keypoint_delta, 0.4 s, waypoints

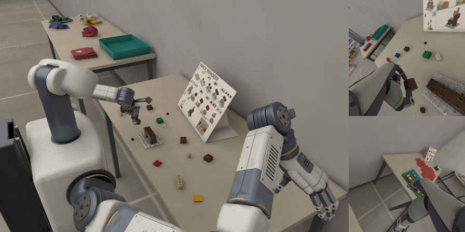R 291 524 455, 0 100 0, 80 0 -60, 96, tips 15 -12 123, 21 106 124, 4 106 125, -13 107 122, -28 104 102. L -214 771 1204, -1 100 1, -2 1 -100, 16, tips 17 -25 107, 18 -67 108, 7 -45 63, -10 -43 56, -22 -42 51. Base. Camera 853, -1 53 85, 100 2 0

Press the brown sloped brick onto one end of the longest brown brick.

R500500500 L529494472493501516510501481t501486494i501513493m500501501r500500500l501501501 B500500500
